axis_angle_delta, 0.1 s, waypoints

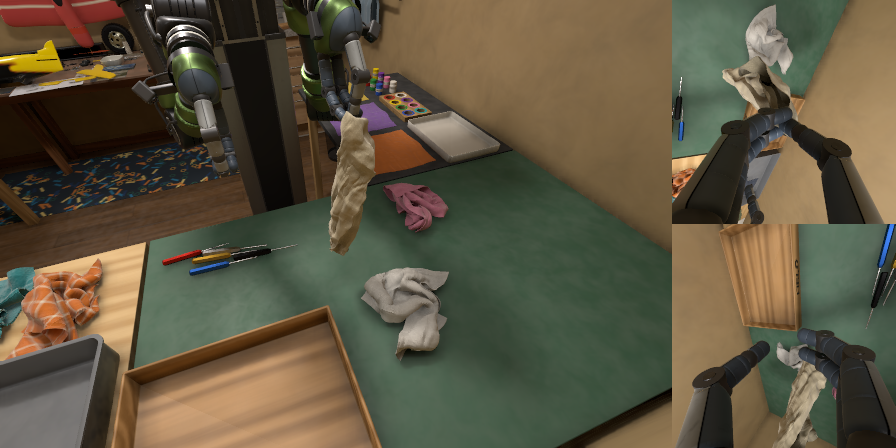R 557 -107 352, 47 0 -88, -88 0 -47, 31, tips 0 -25 145, 12 23 146, -12 23 147. L 558 98 398, 53 0 -85, 81 28 51, 0, tips 0 3 144, 12 0 145, -12 -6 148. Base. Camera 985 -63 600, -69 21 -70, 32 95 -4

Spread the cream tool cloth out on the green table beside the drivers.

right position: 0.0 0.0 -0.1; gripper: 3.0; thumb: 0.0 -0.1 0.0; index: 0.0 0.0 0.0; middle: 0.0 0.0 0.0
left position: 0.0 0.0 0.0; rotation: 0.10 0.98 -0.16 0.4; gripper: 0.0; thumb: 0.0 -2.4 -1.6; index: 0.0 1.6 -0.9; middle: 0.0 2.5 -1.4
base: 0.0 0.0 0.0
